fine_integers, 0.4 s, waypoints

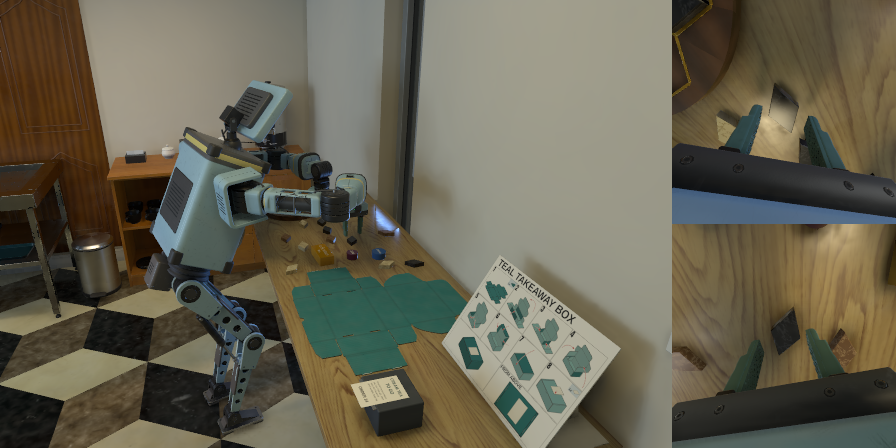R 481 -294 49, 0 0 -100, -99 11 0, 52. L 468 -65 42, 0 1 -100, 57 -82 -1, 52. Base. Camera -517 -1827 880, 47 79 -40, 86 -51 0
48109,-29373,4874,20928,-23402,34,5160,46781,-6452,4245,-29867,-9291,-96,5158,0,0,0

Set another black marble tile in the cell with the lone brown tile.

48120,-29361,4869,20921,-23405,32,5160,46716,-6388,2338,-29840,-9614,-59,5158,-2,2,0
